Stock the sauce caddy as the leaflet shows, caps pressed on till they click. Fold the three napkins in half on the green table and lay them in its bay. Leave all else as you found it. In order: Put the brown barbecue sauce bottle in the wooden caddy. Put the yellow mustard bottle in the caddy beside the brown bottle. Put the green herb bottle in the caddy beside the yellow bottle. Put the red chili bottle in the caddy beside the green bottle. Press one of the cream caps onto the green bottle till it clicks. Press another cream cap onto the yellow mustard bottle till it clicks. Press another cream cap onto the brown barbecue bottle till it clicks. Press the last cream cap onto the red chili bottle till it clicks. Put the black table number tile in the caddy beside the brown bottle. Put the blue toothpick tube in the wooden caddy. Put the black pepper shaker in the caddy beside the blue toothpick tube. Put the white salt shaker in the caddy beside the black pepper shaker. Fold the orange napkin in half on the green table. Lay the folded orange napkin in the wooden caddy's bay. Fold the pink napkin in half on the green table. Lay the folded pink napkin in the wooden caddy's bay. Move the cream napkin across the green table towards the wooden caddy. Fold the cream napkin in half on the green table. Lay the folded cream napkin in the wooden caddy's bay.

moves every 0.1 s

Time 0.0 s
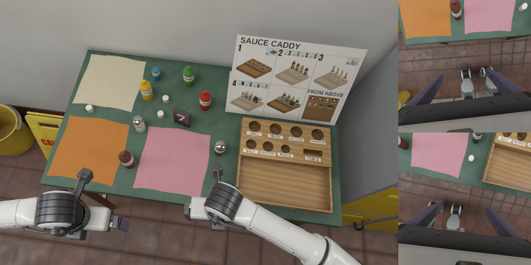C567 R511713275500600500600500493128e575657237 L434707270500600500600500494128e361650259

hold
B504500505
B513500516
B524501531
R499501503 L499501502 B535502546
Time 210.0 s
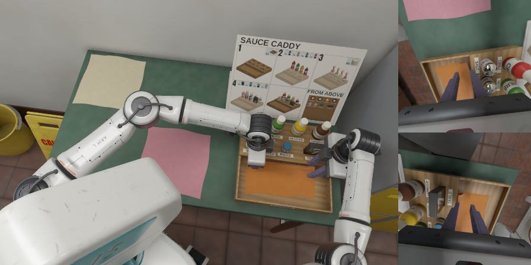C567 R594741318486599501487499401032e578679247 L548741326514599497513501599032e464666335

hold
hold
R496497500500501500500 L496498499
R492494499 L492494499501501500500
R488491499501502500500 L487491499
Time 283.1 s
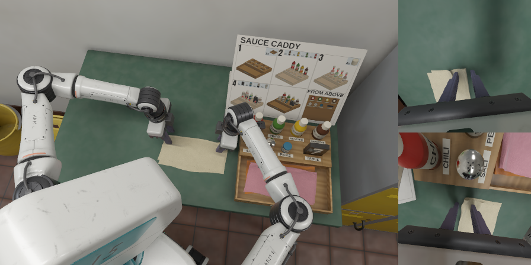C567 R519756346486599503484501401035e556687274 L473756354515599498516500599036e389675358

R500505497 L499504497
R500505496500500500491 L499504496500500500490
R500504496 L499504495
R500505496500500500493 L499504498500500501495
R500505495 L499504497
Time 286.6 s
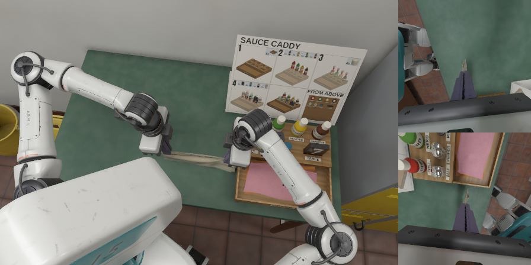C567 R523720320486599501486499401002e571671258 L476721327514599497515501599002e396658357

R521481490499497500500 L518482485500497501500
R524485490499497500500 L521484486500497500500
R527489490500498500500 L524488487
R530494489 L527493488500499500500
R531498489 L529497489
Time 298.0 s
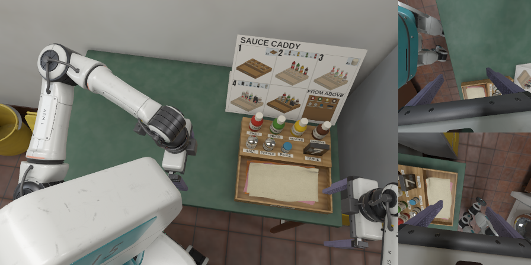C567 R587708275486599500486498401128e584668206 L492708312513599497515501599128e419646353

done
